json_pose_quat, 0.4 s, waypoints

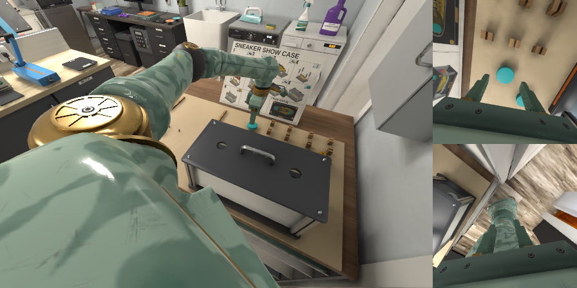R 262 -122 1187, 0 0 -100, -17 -99 0, 38. L 545 451 935, 0 0 -100, -86 -51 0, 66. Base. Head 57 49. Camera 94 65 1411, 35 55 -76, 84 -54 0
{"right": {"position": [0.262, -0.122, 1.187], "rotation": [0.002, 0.996, -0.084, -0.002], "gripper": 0.038}, "left": {"position": [0.545, 0.451, 0.935], "rotation": [0.000, -0.870, 0.493, 0.001], "gripper": 0.066}, "base": [0.000, 0.000, 0.000], "head": [0.999, 0.861]}

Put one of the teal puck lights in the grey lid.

{"right": {"position": [0.262, -0.121, 1.187]}, "left": {"position": [0.542, 0.452, 0.888], "rotation": [0.002, -0.870, 0.493, -0.001]}, "head": [0.997, 0.861]}
